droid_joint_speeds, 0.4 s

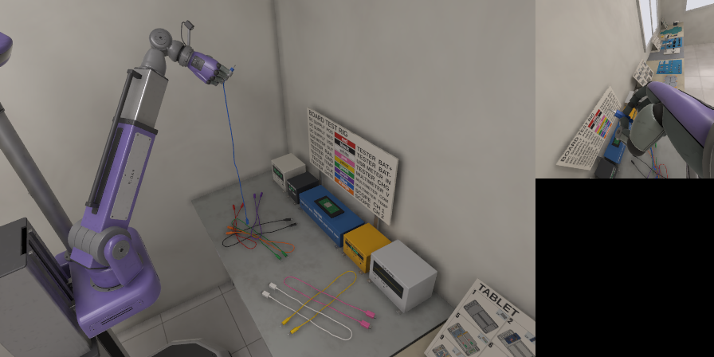R joints -29 135 140 -49 -100 114, 607 129 758, 79 13 -60, 4 -99 -16, 0, tips 18 38 104, 20 57 104, 7 33 70, -8 29 64, -17 31 56. Torso joints 697. Base. Camera 167 -891 1098, 37 73 -57, 85 -52 -12

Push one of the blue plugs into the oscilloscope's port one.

[0.20, 0.12, -0.099, -0.03, -0.15, -0.26, 1.00, 0.000, 0.000, 0.000, 0.000, 0.000, 0.000, 0.000, 0.000, 0.000, 0.000, 0.000, 0.000, 0.000, 0.000, 0.000, 0.000, 0.000, 0.000, 0.000]
